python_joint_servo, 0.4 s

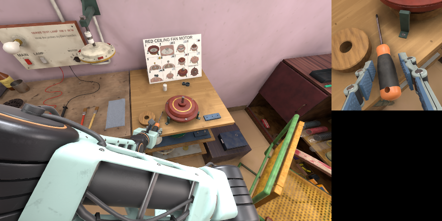R joints -92 45 -36 141 -103 21 8, 371 179 32, 67 -23 -71, -32 -95 0, 47. Torso joints 418. Base. Camera -4 132 668, 62 -2 -78, -4 -100 0
arm.servo_j([-1.614, 0.783, -0.627, 2.469, -1.790, 0.366, 0.132])
arm.gripper.move(0.047)
torso.move(0.418)
base.move(0.000, 0.000, 0.000)

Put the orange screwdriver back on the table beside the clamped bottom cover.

arm.servo_j([-1.616, 0.799, -0.623, 2.454, -1.757, 0.360, 0.117])
arm.gripper.move(0.019)
